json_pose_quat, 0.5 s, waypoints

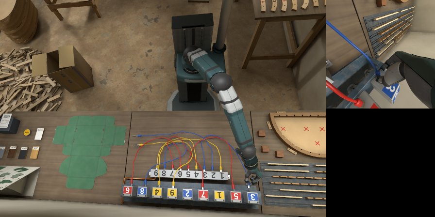R 767 275 154, 66 -36 -66, 16 93 -35, 0, tips 13 39 123, 15 64 125, 7 45 63. Base. Camera 811 -19 1388, -37 -14 -92, -2 99 -14
{"arm": {"position": [0.767, 0.275, 0.154], "rotation": [0.362, 0.010, 0.912, -0.193], "gripper": 0.000, "thumb": [0.013, 0.039, 0.123], "index": [0.015, 0.064, 0.125], "middle": [0.007, 0.045, 0.063]}, "base": [0.000, 0.000, 0.000]}

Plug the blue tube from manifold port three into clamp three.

{"arm": {"position": [0.773, 0.274, 0.155], "rotation": [0.362, 0.012, 0.912, -0.194], "thumb": [0.014, 0.049, 0.120], "index": [0.017, 0.052, 0.122], "middle": [0.007, 0.044, 0.063]}}
